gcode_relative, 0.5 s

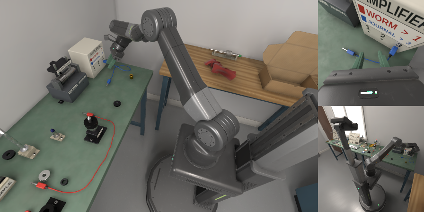R 700 -369 73, 44 35 -83, 61 -79 0, 42. Base. Camera 228 347 662, 10 -64 -76, -96 -27 10

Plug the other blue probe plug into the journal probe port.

G91 G1 X-12.9 Y20.3 Z-3.7 A-0.6 B0.9 C19.7 S41.9
